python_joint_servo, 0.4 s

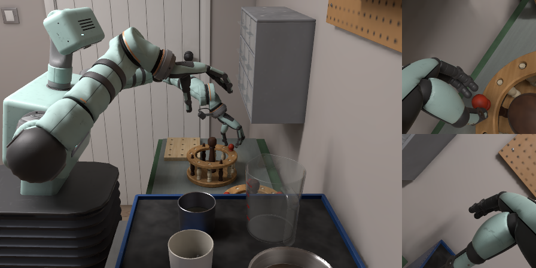R joints 91 92 -34 124 103 -87 77, 496 -235 444, 42 8 -90, 88 17 43, 81, tips 13 -10 103, 18 89 104, 3 90 105. L joints 81 70 -70 105 79 -65 67, 589 211 128, 0 0 -100, -97 24 0, 25, tips 13 -20 105, 20 -58 105, 5 -58 105. Torso joints 181. Base. Camera 484 -1071 710, -1 92 -39, 100 1 0
right.servo_j([1.588, 1.611, -0.585, 2.162, 1.800, -1.520, 1.336])
right.gripper.move(0.081)
right.move_thumb(0.013, -0.010, 0.103)
right.move_index(0.018, 0.089, 0.104)
right.move_middle(0.003, 0.090, 0.105)
left.servo_j([1.413, 1.227, -1.226, 1.840, 1.386, -1.133, 1.170])
left.gripper.move(0.025)
left.move_thumb(0.013, -0.020, 0.105)
left.move_index(0.020, -0.058, 0.105)
left.move_middle(0.005, -0.058, 0.105)
torso.move(0.181)
base.move(0.000, 0.000, 0.000)

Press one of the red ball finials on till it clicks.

left.servo_j([1.433, 1.242, -1.219, 1.847, 1.423, -1.152, 1.163])
left.gripper.move(0.008)
left.move_thumb(0.013, -0.029, 0.105)
left.move_index(0.020, -0.050, 0.105)
left.move_middle(0.005, -0.048, 0.106)
